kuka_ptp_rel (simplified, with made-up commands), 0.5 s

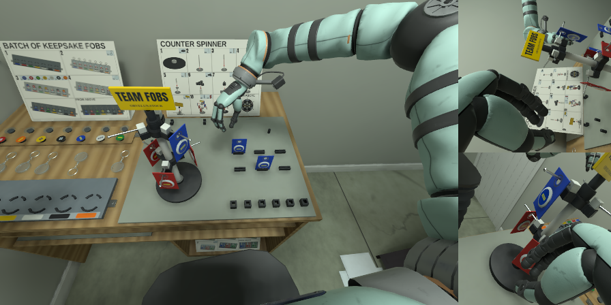R joints 109 48 -112 79 -34 78 74, 464 -77 206, -22 6 -97, -31 94 13, 13, tips 13 26 104, 20 53 106, 5 52 106. L joints -4 57 51 127 140 -94 -20, 332 366 311, 56 -20 -80, -30 85 -43, 14, tips 12 -26 105, 20 -53 106, 6 -53 105. Torso joints 291. Base. Head -10 48. Camera 110 -12 552, 60 -12 -79, -18 -98 2

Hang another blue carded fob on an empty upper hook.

R: PTP_REL {A1 -8.31, A2 4.18, A3 4.31, A4 -1.40, A5 -7.75, A6 4.81, A7 -39.96}
R: GRIP(13.5)
L: PTP_REL {A1 0.02, A2 0.02, A3 0.00, A4 -0.09, A5 0.04, A6 -0.03, A7 -0.04}
